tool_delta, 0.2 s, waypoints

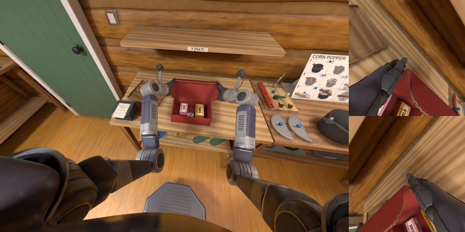R 181 448 524, -86 28 43, 51 50 70, 28, tips 56 104 74, 26 140 101, 4 153 102, -18 145 98, -40 123 86. L 56 450 542, 94 28 17, 29 -50 -81, 29, tips 55 -104 75, 27 -143 97, 4 -153 102, -17 -145 98, -40 -122 85. Base. Head 8 53. Camera 636, 0 80 60, 100 0 0

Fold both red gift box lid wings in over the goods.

R504499515484511506499t500501500i500503496m500499500r501499500l501498501 L504500514516512494500t500500500i500500500m500500500r500501500l500500500 B500500500 E499500
